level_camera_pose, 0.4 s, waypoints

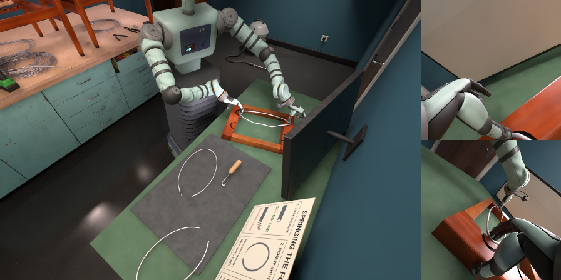R 160 794 919, 24 97 -8, 91 -25 -32, 57, tips 13 4 104, 18 74 105, 4 74 106. L 495 771 804, 14 94 -32, -92 24 32, 47, tips 13 1 105, 12 -81 105, 5 -37 62. Base. Camera 834, 1 76 66, 100 -1 0
R540699480524597492591475468057t500500500i500500500m500500500 L624693451514594468408524532047t500500500i500500500m500500500 B500500500

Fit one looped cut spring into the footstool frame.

R540699480520598493592479468067t500495500i500504501m500507499 L623694451514594468408524531054t502508498
